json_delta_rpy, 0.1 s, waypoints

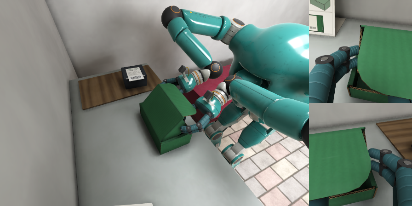R 536 -93 109, 92 -16 -37, -17 -99 1, 21, tips 0 -18 145, 12 20 146, -12 20 146. L 539 89 109, 92 14 -37, 15 -99 -1, 0, tips 0 8 145, 12 -7 147, -12 -8 146. Base. Camera 755 340 530, -29 -66 -70, -92 40 0

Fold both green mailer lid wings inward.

{"right": {"position": {"x": -2.6, "y": -1.0, "z": 0.0}, "rotation": {"roll": 0.1, "pitch": 0.0, "yaw": -0.3}, "grip": 0.18, "thumb": {"thumb_x": 0.0, "thumb_y": -1.1, "thumb_z": 1.0}, "index": {"index_x": 0.0, "index_y": -0.6, "index_z": 1.1}, "middle": {"middle_x": 0.0, "middle_y": 1.0, "middle_z": 1.1}}, "left": {"position": {"x": 1.1, "y": 0.1, "z": -1.1}, "rotation": {"roll": 0.4, "pitch": 0.3, "yaw": 0.0}, "thumb": {"thumb_x": 0.0, "thumb_y": -8.3, "thumb_z": -4.2}, "index": {"index_x": 0.0, "index_y": 9.2, "index_z": -3.7}, "middle": {"middle_x": 0.0, "middle_y": 7.1, "middle_z": -3.1}}, "base": {"forward": -0.4, "left": 0.3, "turn_left": 0.0}}
